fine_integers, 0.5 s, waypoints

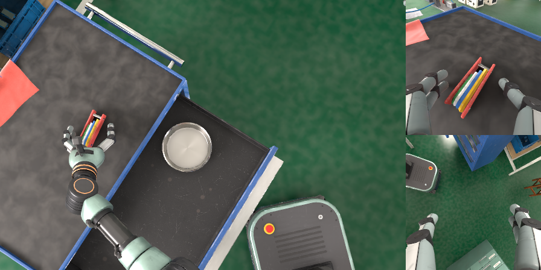R 653 -250 1162, 12 34 -93, 92 30 23, 126, tips 0 -75 146, 12 74 147, -12 74 147. L 618 633 984, 76 -6 -65, -8 -100 -1, 93, tips 0 56 145, 12 -54 147, -12 -54 147. Camera 402 355 2117, 12 -2 -99, -22 -98 -1
65341,-25004,116213,-17178,-24561,-5396,12610,0,-7487,14559,1152,7361,14675,-1151,7361,14675,61768,63297,98377,28295,-1192,12986,9252,0,5553,14527,1152,-5405,14652,-1152,-5412,14697

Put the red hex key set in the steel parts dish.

65325,-24995,116220,-17175,-24560,-5417,12610,0,-7487,14560,1152,7360,14675,-1152,7360,14675,61862,63278,98260,28311,-1179,12976,6867,0,4153,14527,1152,-4187,14651,-1151,-4319,14695
